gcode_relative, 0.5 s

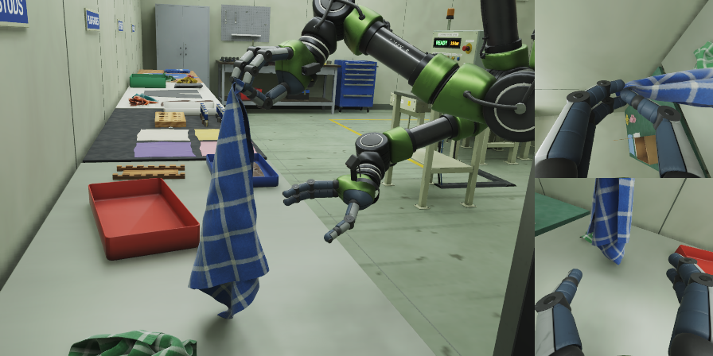R 441 -99 986, 91 27 -33, 36 -89 27, 120, tips 0 -69 146, 12 68 146, -12 68 147. L 594 2 1248, 83 52 -21, -16 -14 -98, 0, tips 0 4 142, 12 -7 145, -12 -1 143. Base. Camera 707 726 1316, -20 -94 -29, -98 20 4

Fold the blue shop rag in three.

T1 G91 G1 X0.0 Y0.0 Z0.0 A0.0 B0.0 C0.0 S119.8
